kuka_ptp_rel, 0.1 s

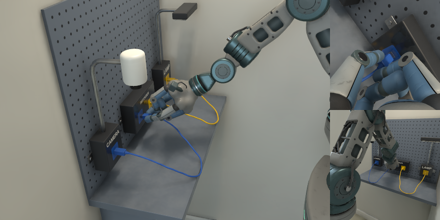R joints 76 -72 24 119 -22 -17 68, 644 -80 930, 79 30 -54, 36 -93 2, 13, tips 0 -15 162, -14 0 131, 0 17 160, 23 0 97. Torso joints 536. Base. Camera 208 717 1464, 38 -78 -50, -91 -40 -7

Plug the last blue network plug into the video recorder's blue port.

GRIP(0.6)
